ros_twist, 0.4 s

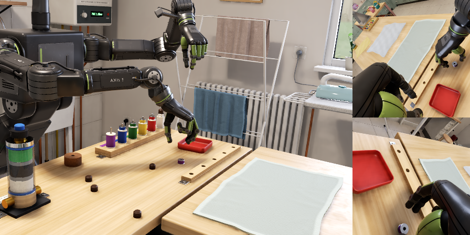R 602 44 72, 0 -1 -100, 76 65 0, 43, tips 15 18 125, 24 75 125, 7 76 125, -10 40 66, -22 39 60. L 521 221 282, 0 0 -100, -88 47 0, 8, tips 15 -30 125, 16 -64 126, 6 -43 74, -10 -40 66, -21 -39 59. Base. Camera 1220 -1014 476, -50 83 -26, 85 53 6

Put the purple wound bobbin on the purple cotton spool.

right_twist: {linear: {x: 0.046, y: -0.034, z: -0.055}, angular: {x: 0.01, y: 0.00, z: 0.02}}
right_gripper: {position: 0.043}
right_thumb: {thumb_x: 0.000, thumb_y: 0.000, thumb_z: 0.000}
right_index: {index_x: 0.000, index_y: 0.000, index_z: 0.000}
right_middle: {middle_x: 0.000, middle_y: 0.000, middle_z: 0.000}
right_ring: {ring_x: 0.000, ring_y: 0.000, ring_z: 0.000}
right_little: {little_x: 0.000, little_y: 0.000, little_z: 0.000}
left_twist: {linear: {x: 0.000, y: 0.000, z: 0.000}, angular: {x: 0.00, y: 0.00, z: 0.00}}
left_gripper: {position: 0.008}
left_thumb: {thumb_x: 0.000, thumb_y: 0.000, thumb_z: 0.000}
left_index: {index_x: 0.000, index_y: 0.000, index_z: 0.000}
left_middle: {middle_x: 0.000, middle_y: 0.000, middle_z: 0.000}
left_ring: {ring_x: 0.000, ring_y: 0.000, ring_z: 0.000}
left_little: {little_x: 0.000, little_y: 0.000, little_z: 0.000}
cmd_vel: {linear: {x: 0.000, y: 0.000}, angular: {z: 0.000}}
